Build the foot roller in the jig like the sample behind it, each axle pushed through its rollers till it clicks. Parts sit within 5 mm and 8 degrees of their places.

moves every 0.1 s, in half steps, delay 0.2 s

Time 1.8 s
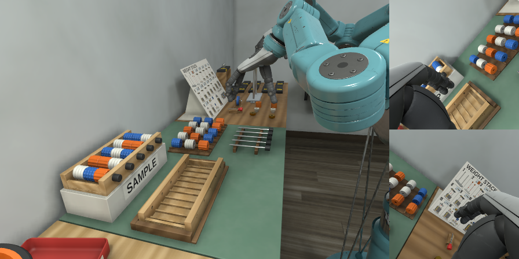C522 R579535522500600500413500549096t515488623i521606624m504606625e660523529 L537549419500600500587500451096t515512623i521394624m504394625e552526338

hold
Lm500502500
Li498500500m500519499
Li496500500m500544485
Li495500500m501555462
Lm502541456
Li498500500m502518469
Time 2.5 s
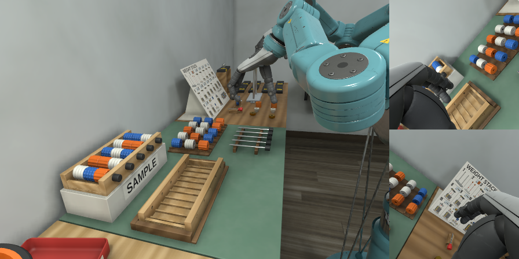C522 R579535522500600500413500549096t515488623i521606624m504606625e660523529 L537549419500600500587500451092t515512623i519394624m504416623e552526338

Lm501504487
Lm500501493
hold
B504498498
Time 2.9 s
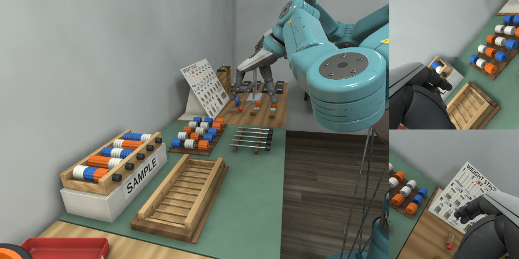C522 R579535522500600500413500549096t515488623i521606624m504606625e660523529 L537549419500600500587500451072t515512623i516395624m506456579e552526338

B514492492
B527484485
B538477479
B545473476
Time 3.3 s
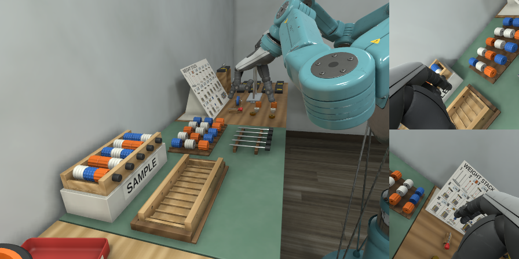C522 R579534526500600500414499551096t515488623i521606624m504606625e660523531 L535549424499600501586501449072t515512623i516395624m506457575e550526341

B547471474
B545473475
B538477479
B527484485
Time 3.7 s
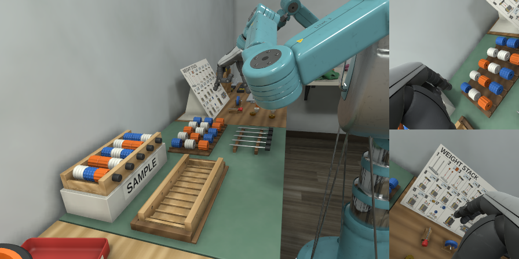C522 R577535553500600500418500557096t515488623i521606624m504606625e659523550 L525549454500600500582500443072t515512623i516394624m506457575e535526368

B514491492
hold
hold
hold
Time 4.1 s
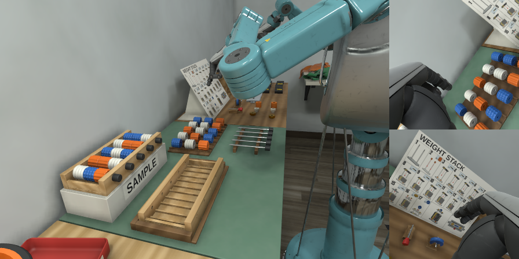C522 R577535567500600500420500560096t515488623i521606624m504606625e659523563 L522549471500600500580500440072t515512623i516394624m506457575e526526388

hold
hold
hold
hold
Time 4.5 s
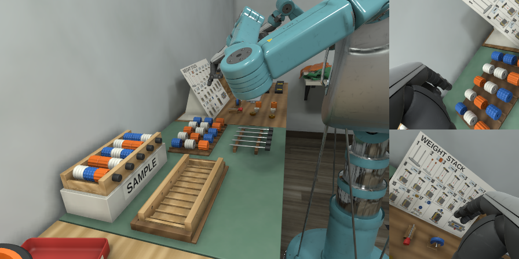C522 R577535566500600500420500560096t515488623i521606624m504606625e659523563 L522549469500600500580500440072t515512623i516394624m506457575e527526387

R519500493 L497502500500504500500t500495501i500505501
R542500488 L494504500500510500500t500489501i500511501
R558500484 L491506498500518500500t500488501i500511501
R564500481 L487508497500524500500t500487500i500512500
R554500483 L483512499500530500500t500488500i500513500
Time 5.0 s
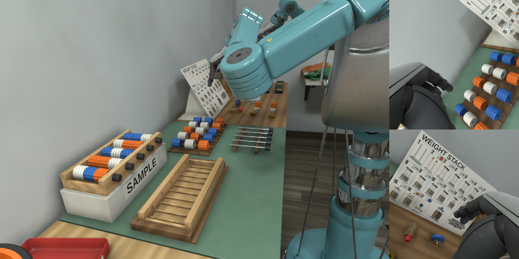C522 R581535565500600500420500560096t515488623i521606624m504606625e663523563 L521549470500600500578500437063t515507624i516401625m506457575e527526386

R539500488 L481512497500534500500t500487500i500513500
R521500494 L479514498501536498500t500497500i500502500
L480514499501536498500t500484499i500514499m500500498
L481514497500536500500t500499500i500502500m500500499
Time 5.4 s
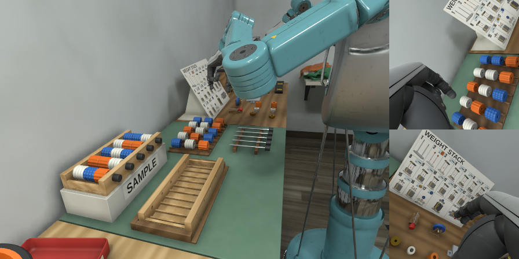C522 R593535561499600500420499560096t515488623i521606624m504606625e674521563 L518552469500600500562500422040t515491624i516417625m506457575e527524380

L480512496500536500500t500497500i500504500
L480512499500536500500t501491499i501510499
L480512499500536500500t502473494i503528493m500500497
L480514499500536500500t500499500i500501500m500500501
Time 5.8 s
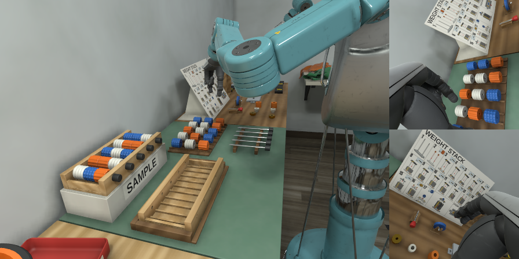C522 R593535561500600500420500560096t515488623i521606624m504606625e675521563 L514555468500600500539500408030t515485624i516423625m506457574e527522375

L480514496502536501500t499509501i498488502
L480512496502536501500
L479512498500536500500
L480512499500536500500
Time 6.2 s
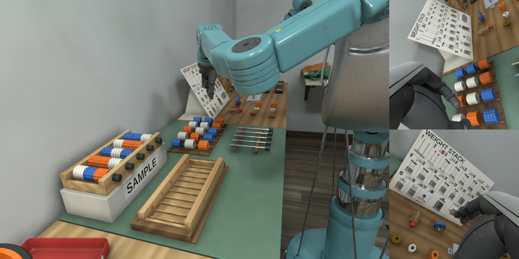C522 R593535561500600500420500560096t515488623i521606624m504606625e675521563 L509558468500600500513500401017t516476624i516431625m506457574e527521375

L480514499500536500500
L483512499500534500500
L486510498500530500500
L488508498500522500500
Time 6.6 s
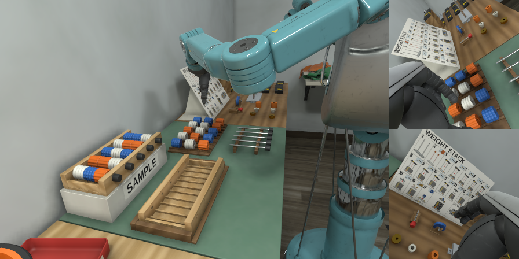C522 R593535561500600500420500560096t515488623i521606624m504606625e675521563 L505560468500600500486500401028t515483624i515423626m506457575e526521379

L493506499499514502500
L496504499499508502500
L496502499500506500500
hold
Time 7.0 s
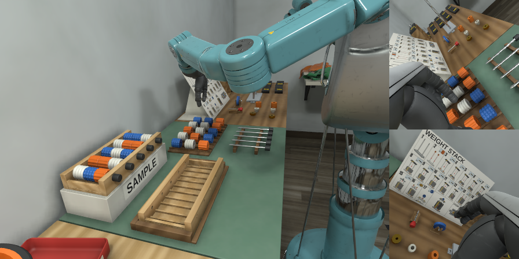C522 R593535561500600500420500560096t515488623i521606624m504606625e675521563 L502562467500600500469500405028t515483624i515423626m506457575e525521383

hold
hold
Le495486496
Le489468491
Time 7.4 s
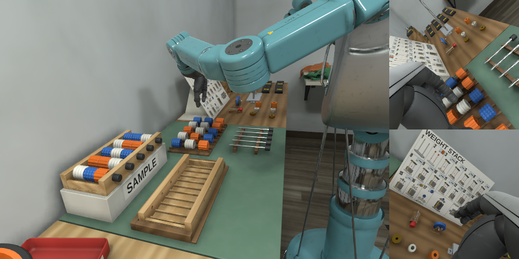C522 R593535561500600500420500560096t515488623i521606624m504606625e675521563 L502562467500600500466500406028t515483624i515423626m506457575e525521384

Le485458490
Le487458491
Le488460495
Le490458497
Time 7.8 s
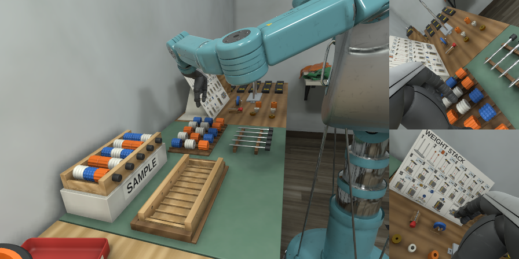C522 R593535561500600500420500560096t515488623i521606624m504606625e675521563 L502562467500600500466500406028t515483624i515423626m506457575e523516383

Le490460499
Le490462502
Le492462501
Le493458502
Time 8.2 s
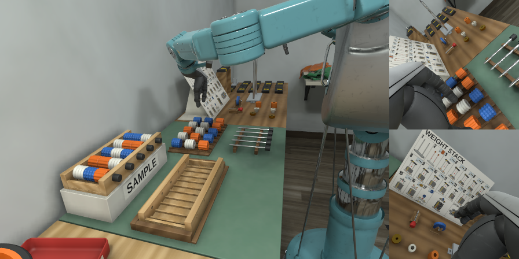C522 R593535561500600500420500560096t515488623i521606624m504606625e675521563 L502562467500600500466500406028t515483624i515423626m506457575e521507382

Le494462508
Le495464509
Le496470507
hold
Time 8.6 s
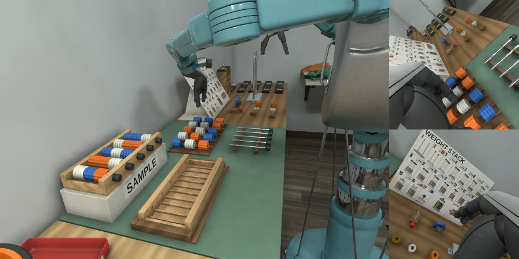C522 R593534561500600500420500560096t515488623i521606624m504606625e675521563 L502562467500600500466500406028t515483624i515423626m506457575e519499382

hold
hold
hold
hold
R500498500e496504502 Le498500499
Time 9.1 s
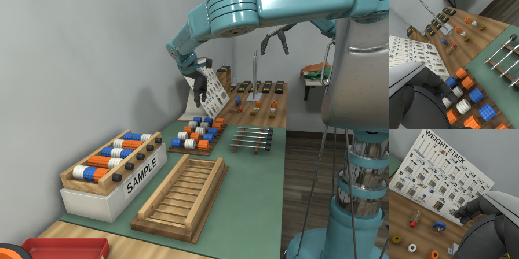C522 R593535561500600500420500560096t515488623i521606624m504606625e675521563 L502562467500600500466500406028t515483624i515423626m506457575e519495383

Re493506505 L498498499
hold
Re492510506 L499498502e498508496
Re489514507 Le498512496
Re485516508 Le497514495
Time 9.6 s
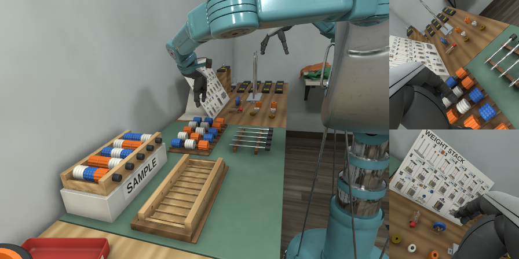C522 R593534561500600500420500560096t515488623i521606624m504606625e675522564 L502562467500600500466500406028t515483624i515423626m506457575e519495383

Re485514508 Le497512495
Re482518509 L501500498e498516493
R500498500e481518510 Le496518492
Re478520513 L500498500e495520493
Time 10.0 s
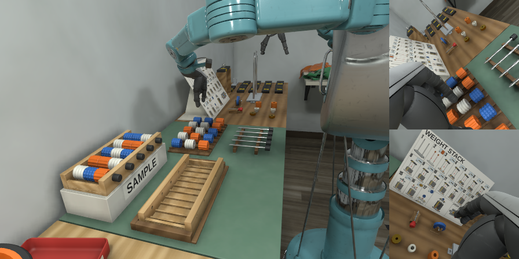C522 R593535561500600500420500560096t515488623i521606624m504606625e672525565 L502562467500600500466500406028t515483624i515423626m506457575e518498382

Re476522513 Le495522493
R500498500e474522512 Le495524493
Re474520512 Le495526493
Re473520514 Le495526493
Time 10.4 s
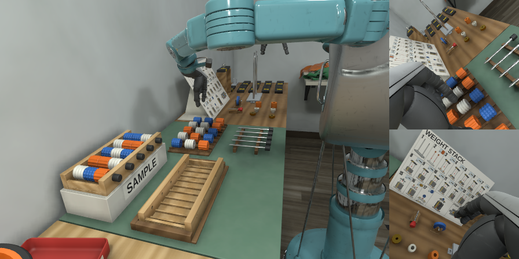C522 R593534561500600500420500560096t515488623i521606624m504606625e668530568 L502562467500600500466500406028t515483624i515423626m506457575e517502381

Re474518515 Le494526495
Re479510516 Le494528495
R500498500e490500518 Le495528496
Re497492519 Le494528498
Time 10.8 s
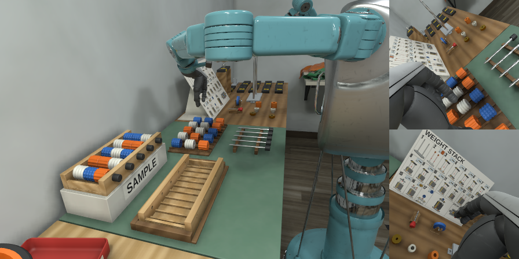C522 R593534561500600500420500560096t515488623i521606624m504606625e662534571 L502562467500600500466500406028t515483624i515423626m506457575e516508379

Re499492517 Le494530498
Re498494514 L500500500e494530498
Re497496513 Le494528498
Re495498512 Le493530499
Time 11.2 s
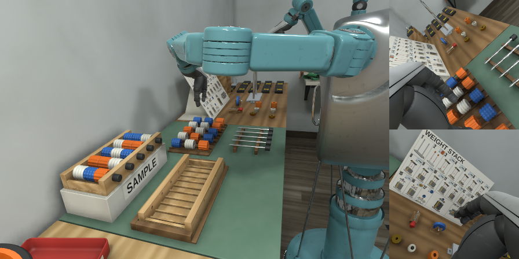C522 R593534561500600500420500560096t515488623i521606624m504606625e660533574 L502562467500600500466500406028t515483624i515423626m506457575e515514379

Re497498510 Le492532501
Re498498509 Le493530502
Re496500507 Le493526502
Re496500507 Le493526502
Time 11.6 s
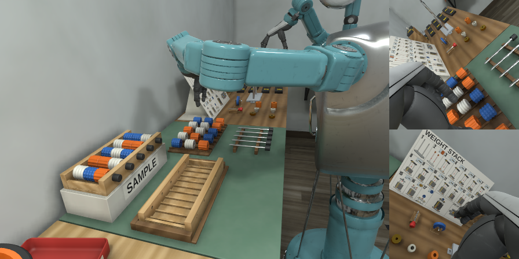C522 R593534561500600500420500560096t515488623i521606624m504606625e660533577 L502562467500600500466500406028t515483624i515423626m506457575e513521379

Re495502506 Le492530504
Re496502505 Le492530504
Re499500504 Le492524504
R500502500e496504505 Le492528504
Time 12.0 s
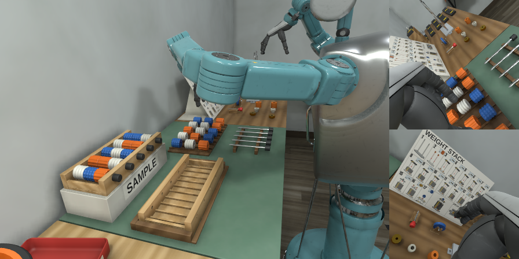C522 R593534561500600500420500560096t515488623i521606624m504606625e659533578 L502562467500600500466500406028t515483624i515423626m506457575e512527379

Re490508505 L500502500e489532507
Re492508501 Le489530507
Re497504500 Le490524505
Re498502499 Le492518506
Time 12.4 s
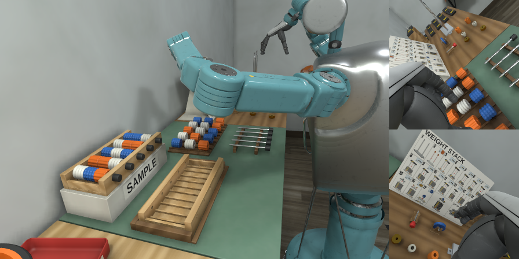C522 R593534561500600500420500560096t515488623i521606624m504606625e657533579 L502562467500600500467500406028t515483624i515423626m506457575e510533380

Le493518505
R500502500e498502499 L499502502e493514505
Re501502498 Le493510505
hold
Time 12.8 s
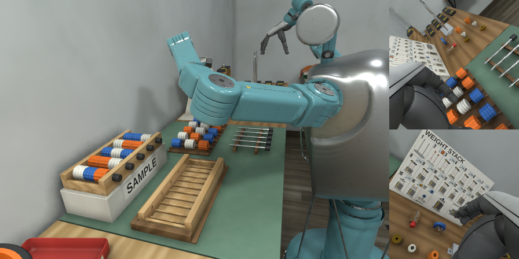C522 R593534561500600500420500560096t515488623i521606624m504606625e656534579 L502562467500600500466500406028t515483624i515423626m506457575e508538381

Re500502500 Le497508503
R500502500 L500502500
hold
hold
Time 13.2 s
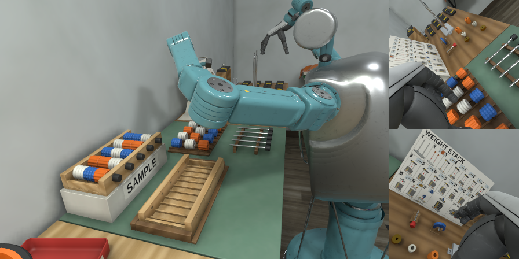C522 R593534561500600500420500560096t515488623i521606624m504606625e657534579 L502562467500600500467500406028t515483624i515423626m506457575e508540382

hold
L500502500
hold
L500504500
L500518500
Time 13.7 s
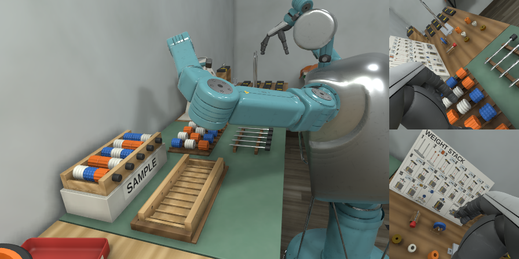C522 R593535561500600500420500560096t515488623i521606624m504606625e657534579 L502562467500600500466500406028t515483624i515423626m506457575e508540382

L500536500
L500556500
L500570500
L500578500
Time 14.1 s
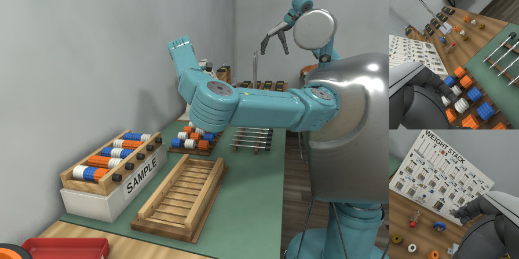C522 R593535561500600500420500560096t515488623i521606624m504606625e657534579 L502566467500600500466500406028t515483624i515423626m506457575e507542381

L500580500
L500570500
L500554500
L500532500
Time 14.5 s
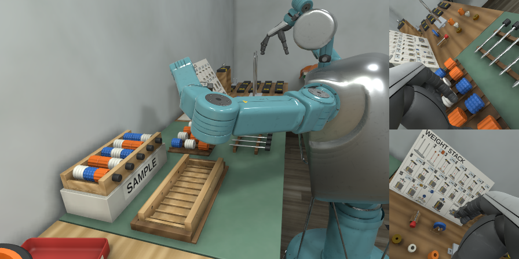C522 R593535561500600500420500560096t515488623i521606624m504606625e657534579 L502582467500600500466500406028t515483624i515423626m506457575e508548378

hold
hold
hold
L501518498502502501500
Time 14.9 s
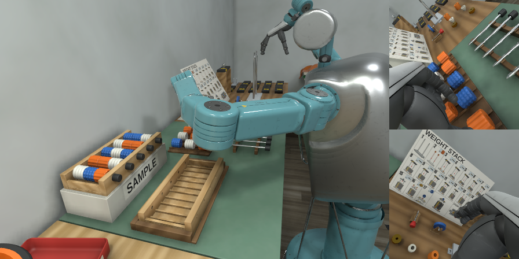C522 R593535561500600500420500560096t515488623i521606624m504606625e657534579 L502590467500600500466500406028t515483624i515423626m506457575e508551377

L500538497
L500546497e502504494
L500546497e502504494
L500542500e501508496
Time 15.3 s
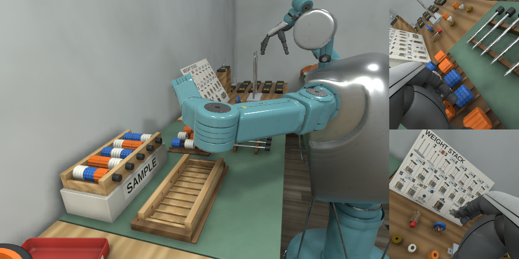C522 R593535561500600500420500560096t515488623i521606624m504606625e657534579 L502594467500600500466500406028t515483624i515423626m506457575e508552376

L500536500e499512502
L500522500
hold
hold
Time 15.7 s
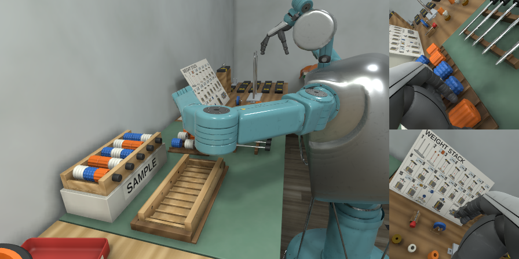C522 R593535561500600500420500560096t515488623i521606624m504606625e656535579 L502603467500600501466500406028t515483624i515423626m506457575e508554376

hold
Lt500495500i500506500
hold
Lt500495500i500506500
Lt500496500i500506500
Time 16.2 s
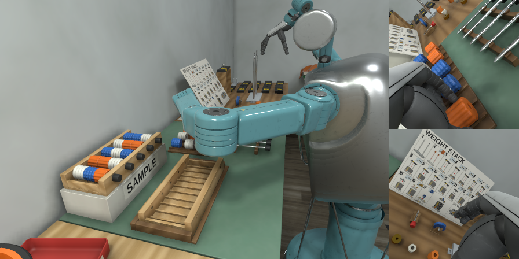C522 R593535561500600500420500560096t515488623i521606624m504606625e656535579 L502604467500600501466500406028t515483624i515423626m506457575e508554376

Li500501500
Lt500497500
Li501507499m500500499
Lt501490498i502516496m500500497
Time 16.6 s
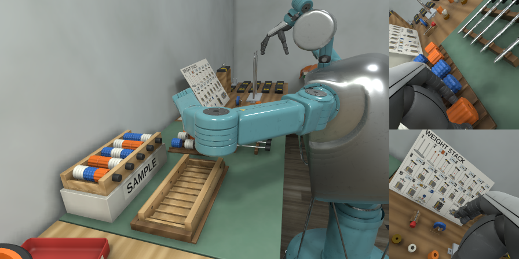C522 R593535561500600500420500560096t515488623i521606624m504606625e656535579 L502604467500600501466501406020t515477624i515429626m506457575e508554376

Lt502482495i503523493
Lt502480494i503522493m500500497
L500488497m500500497
L501462498m500500497
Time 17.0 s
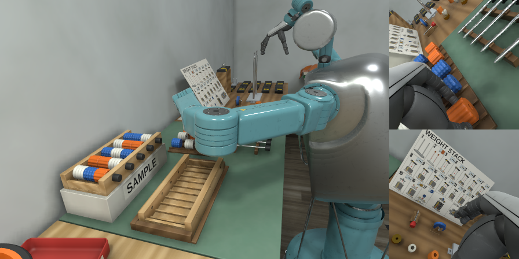C522 R593535561500600500420500560096t515488623i521606624m504606625e656535579 L502604467500600501466501406017t515476624i516431625m506457572e508554376

L497442485m500500497
L491440458m500500497
L487456429
L484478408m501500497
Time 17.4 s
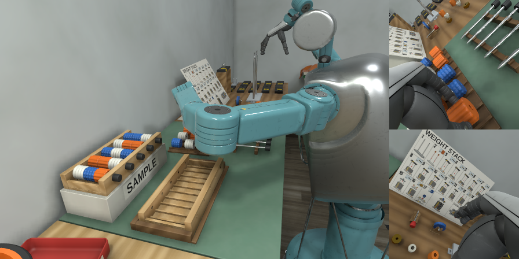C522 R593535561500600500420500560096t515488623i521606624m504606625e656535579 L502597465500600501466500406017t516476624i516431625m506457569e509553375

L483496396
L480500394m500500497
L480500394
L480500394
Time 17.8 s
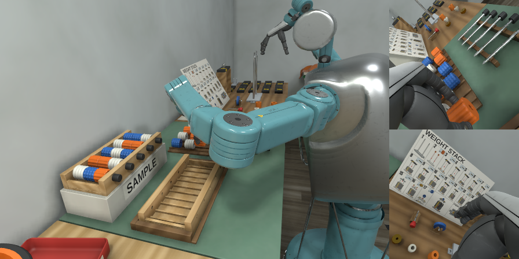C522 R593535561500600500420500560096t515488623i521606624m504606625e656535579 L499591450500600501466501406017t516476624i516431625m506457566e518555362

L480502394m500498499
L481502395e543518465
L481500395e537518471
L480500394e533518476
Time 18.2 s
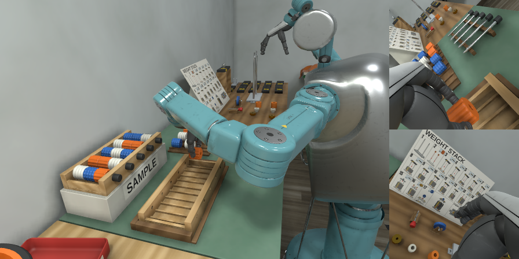C522 R593535561500600500420500560096t515488623i521606624m504606625e656535579 L494591424500600501466501406017t516476624i516431625m506456563e529558351

L481500392
R500500500 L480500394
L479500395497500500500
L480500394
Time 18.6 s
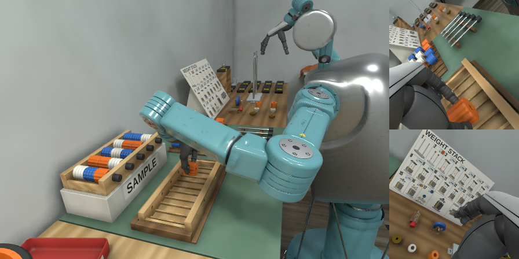C522 R593535561500600500420500560096t515488623i521606624m504606625e656535579 L491591400500600501466501406018t516476624i516431625m506455563e538562346

L484504405
L485510427
L489512454
hold
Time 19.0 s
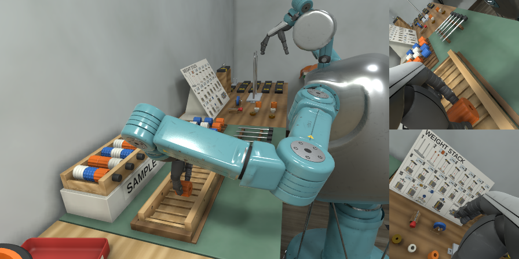C522 R593535561500600500420500560096t515488623i521606624m504606625e656535579 L487591378500600501466501406018t516476624i516431625m506455563e541562344

L498502496
hold
hold
L499512502e497508500
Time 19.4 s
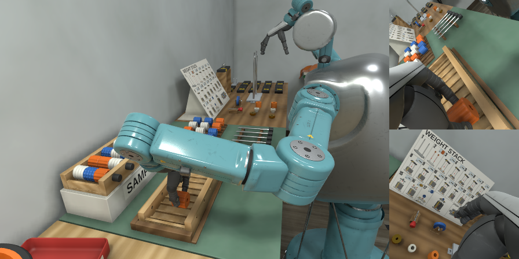C522 R593535561500600500420500560096t515488623i521606624m504606625e656535579 L486593372500600500466500406018t516476624i516431625m506455563e541562344

L500528500
L500538500
L501538498
L503532500
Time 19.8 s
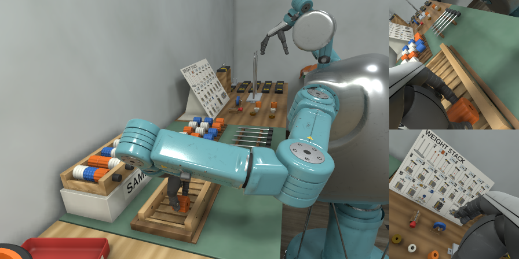C522 R593535561500600500420500560096t515488623i521606624m504606625e656535579 L485597372500600500466500406018t516476624i516431625m506455563e541563344

L503522500
L504514498
L505508497
L504504498
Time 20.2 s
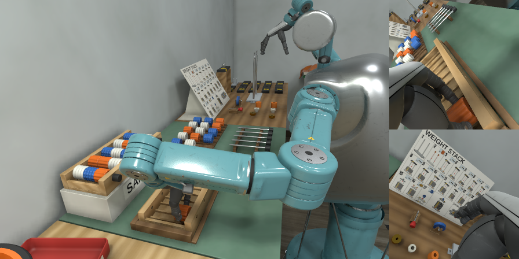C522 R593535561500600500420500560096t515488623i521606624m504606625e656535579 L486603372500600500466500406018t516476624i516431625m506455563e542564343

hold
Lt503480495i502521494
hold
Lt502485496i501516496
Lt501495499i501505499
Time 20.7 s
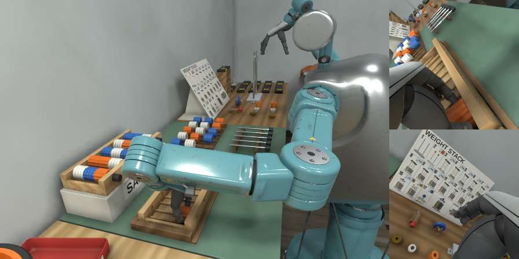C522 R593535561500600500420500560096t515488623i521606624m504606625e656535579 L487603372500600500466500406018t516476624i516431625m506455563e543564343

Lt500501500i501499500
Lt500501500i501499500
Lt500502500i501499500
Lt500502500i500498500
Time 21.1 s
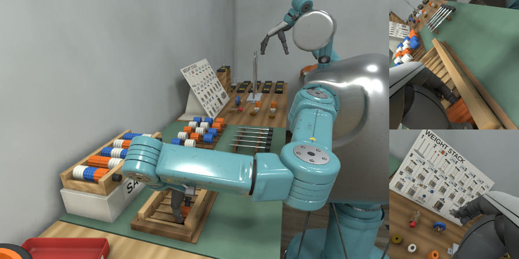C522 R593535561500600500420500560096t515488623i521606624m504606625e656535579 L487603372500600500465500406020t516477624i515430626m506455563e543564343

Lt500505500i500495500m500501502
Li500495500m500501505
Lm500500506
Li500499500m500500506
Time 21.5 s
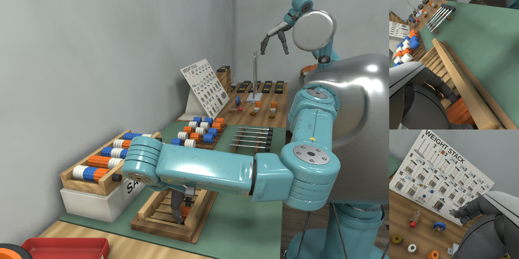C522 R593535561500600500420500560096t515488623i521606624m504606625e656535579 L487604372500600500466500406024t515479624i516426626m506455563e543564343

L500496500m500500506
L500478500m500501505
L500458506
L501454535i499500500
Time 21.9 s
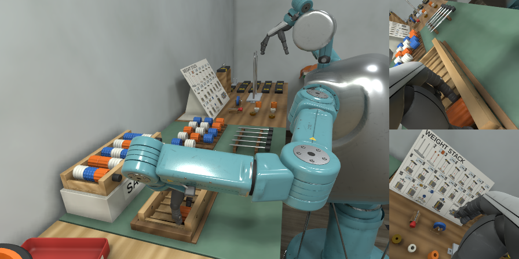C522 R593535561500600500420500560096t515488623i521606624m504606625e656535579 L487604372500600500466500406028t515482624i516423626m506456570e543564343

L503460568m500500501
L503476592
L504492603
L503500608
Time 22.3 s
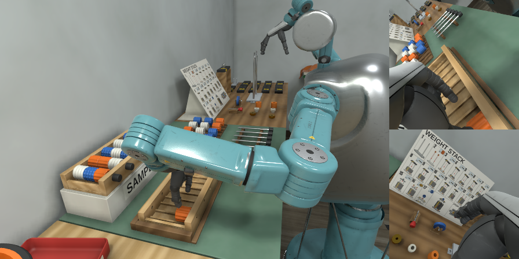C522 R593535561500600500420500560096t515488623i521606624m504606625e656535579 L487595377500600500466500406028t515483624i515423626m506456574e541563344

L505502609
L505502609
L505502609
L505500609
